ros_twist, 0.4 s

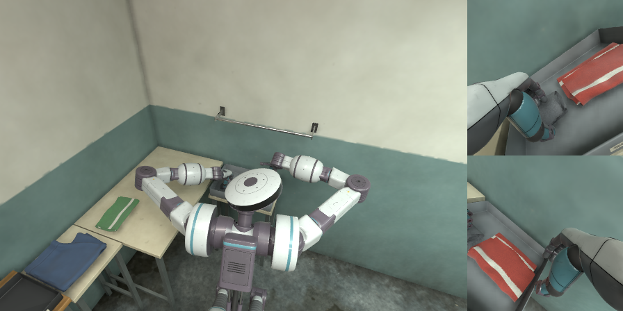R 735 -111 929, -1 0 -100, 100 1 -1, 61, tips 22 17 154, 30 98 155, 6 99 155. L 758 208 780, 13 -3 -99, -97 22 -13, 61, tips 21 -17 153, 30 -98 154, 6 -99 154. Base. Camera -632 -88 2093, 79 14 -59, 18 -98 1

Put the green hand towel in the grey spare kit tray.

right_twist: {linear: {x: 0.000, y: 0.000, z: 0.000}, angular: {x: 0.00, y: 0.00, z: 0.00}}
right_gripper: {position: 0.061}
right_thumb: {thumb_x: 0.000, thumb_y: 0.000, thumb_z: 0.000}
right_index: {index_x: 0.000, index_y: 0.000, index_z: 0.000}
right_middle: {middle_x: 0.000, middle_y: 0.000, middle_z: 0.000}
left_twist: {linear: {x: -0.030, y: 0.004, z: 0.008}, angular: {x: 0.06, y: 0.27, z: 0.00}}
left_gripper: {position: 0.061}
left_thumb: {thumb_x: 0.000, thumb_y: 0.000, thumb_z: 0.000}
left_index: {index_x: 0.000, index_y: 0.000, index_z: 0.000}
left_middle: {middle_x: 0.000, middle_y: 0.000, middle_z: 0.000}
cmd_vel: {linear: {x: 0.000, y: 0.000}, angular: {z: 0.000}}
